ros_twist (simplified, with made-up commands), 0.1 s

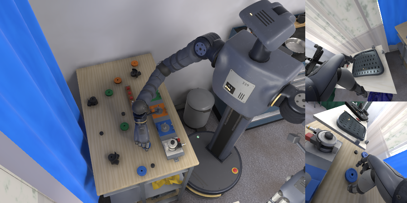R 478 -201 31, 0 0 -100, 56 83 0, 45, tips 15 6 125, 15 87 126, 6 44 74, -10 40 66, -22 39 60. L 380 360 400, 0 0 -100, -100 0 0, 96, tips 15 12 123, 21 -106 124, 4 -106 125, -13 -107 122, -28 -104 102. Base. Camera 809 235 1199, -38 -43 -82, -75 66 0

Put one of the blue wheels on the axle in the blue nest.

right_twist: {linear: {x: -0.002, y: -0.001, z: -0.048}, angular: {x: 0.00, y: 0.00, z: 0.00}}
right_gripper: {position: 0.045}
right_thumb: {thumb_x: 0.000, thumb_y: 0.000, thumb_z: 0.000}
right_index: {index_x: 0.000, index_y: 0.000, index_z: 0.000}
right_middle: {middle_x: 0.000, middle_y: 0.000, middle_z: 0.000}
right_ring: {ring_x: 0.000, ring_y: 0.000, ring_z: 0.000}
right_little: {little_x: 0.000, little_y: 0.000, little_z: 0.000}
left_twist: {linear: {x: 0.000, y: 0.000, z: 0.000}, angular: {x: 0.00, y: 0.00, z: 0.00}}
left_gripper: {position: 0.096}
left_thumb: {thumb_x: 0.000, thumb_y: 0.000, thumb_z: 0.000}
left_index: {index_x: 0.000, index_y: 0.000, index_z: 0.000}
left_middle: {middle_x: 0.000, middle_y: 0.000, middle_z: 0.000}
left_ring: {ring_x: 0.000, ring_y: 0.000, ring_z: 0.000}
left_little: {little_x: 0.000, little_y: 0.000, little_z: 0.000}
cmd_vel: {linear: {x: 0.000, y: 0.000}, angular: {z: 0.00}}
